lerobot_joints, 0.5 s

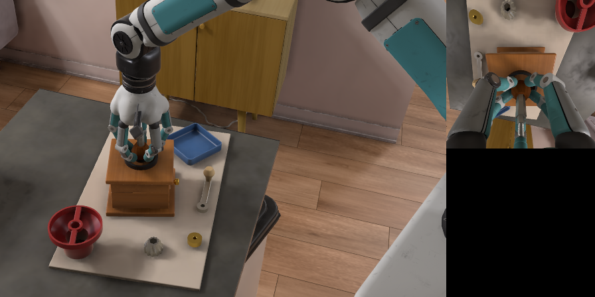R joints -5 48 82 0 50 18, 683 51 132, 0 0 -100, 97 -22 0, 30, tips 0 -24 147, 24 -7 147, 14 19 146, -14 18 146, -21 -7 146. Torso joints 862. Camera 68 660 868, 43 -63 -65, -78 -62 7
{"j1.pos": -4.7, "j2.pos": 47.9, "j3.pos": 82.4, "j4.pos": 0.0, "j5.pos": 49.6, "j6.pos": 17.5, "grip.pos": 19, "thumb_x.pos": 0.0, "thumb_y.pos": -23.5, "thumb_z.pos": 146.5, "index_x.pos": 23.6, "index_y.pos": -7.3, "index_z.pos": 146.8, "middle_x.pos": 13.5, "middle_y.pos": 19.2, "middle_z.pos": 146.1, "ring_x.pos": -13.5, "ring_y.pos": 18.1, "ring_z.pos": 145.9, "little_x.pos": -21.2, "little_y.pos": -6.9, "little_z.pos": 146.3, "t1.pos": 862.5}

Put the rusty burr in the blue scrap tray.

{"j1.pos": -4.7, "j2.pos": 46.9, "j3.pos": 82.6, "j4.pos": -0.1, "j5.pos": 50.3, "j6.pos": 17.6, "grip.pos": 10, "thumb_x.pos": 0.0, "thumb_y.pos": -12.4, "thumb_z.pos": 141.4, "index_x.pos": 6.6, "index_y.pos": -3.3, "index_z.pos": 138.8, "middle_x.pos": 5.5, "middle_y.pos": 6.1, "middle_z.pos": 139.1, "ring_x.pos": -5.5, "ring_y.pos": 7.1, "ring_z.pos": 139.9, "little_x.pos": -7.2, "little_y.pos": -2.9, "little_z.pos": 139.3, "t1.pos": 862.9}
